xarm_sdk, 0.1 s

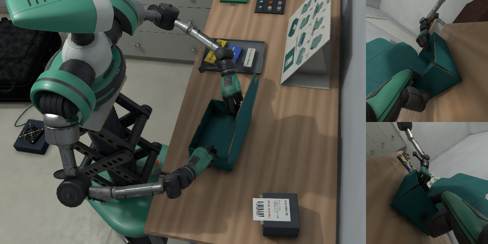R 486 -125 43, 42 46 -79, 10 84 54, 14, tips 15 37 121, 24 66 126, 12 67 127, -10 43 56, -22 42 51. L 514 127 32, 37 -26 -89, -12 94 -32, 3, tips 18 -49 118, 23 -64 125, 8 -69 126, -10 -42 55, -22 -42 51. Base. Camera 744 -859 1290, -26 56 -79, 95 29 -11
right.set_servo_cartesian([486.2, -125.5, 43.4, 145.5, 17.5, 161.3])
right.set_gripper_position(126)
right.move_thumb(15.0, 37.5, 120.9)
right.move_index(24.1, 65.9, 125.6)
right.move_middle(11.8, 67.4, 126.6)
right.move_ring(-9.9, 43.4, 55.7)
right.move_little(-22.2, 42.0, 51.0)
left.set_servo_cartesian([513.7, 126.7, 31.6, -160.1, 18.6, -166.0])
left.set_gripper_position(29)
left.move_thumb(17.6, -48.6, 117.8)
left.move_index(22.6, -64.4, 125.4)
left.move_middle(7.6, -69.3, 125.8)
left.move_ring(-9.7, -42.4, 55.0)
left.move_little(-22.0, -41.6, 50.8)
base.move(0.0, 0.0, 0.0)

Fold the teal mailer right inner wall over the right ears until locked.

right.set_servo_cartesian([486.7, -133.3, 47.2, 144.7, 17.5, 160.9])
right.set_gripper_position(5)
right.move_thumb(20.5, 62.0, 109.5)
right.move_index(20.4, 43.6, 116.4)
right.move_middle(4.6, 41.4, 112.1)
right.move_ring(-10.0, 43.5, 55.4)
right.move_little(-21.8, 42.0, 51.0)
left.set_servo_cartesian([515.1, 131.4, 29.3, -160.7, 18.6, -165.7])
left.set_gripper_position(0)
left.move_thumb(25.3, -71.2, 102.9)
left.move_index(20.3, -45.0, 118.2)
left.move_middle(5.3, -44.5, 114.0)
left.move_ring(-10.8, -43.3, 56.0)
left.move_little(-21.5, -41.6, 50.8)
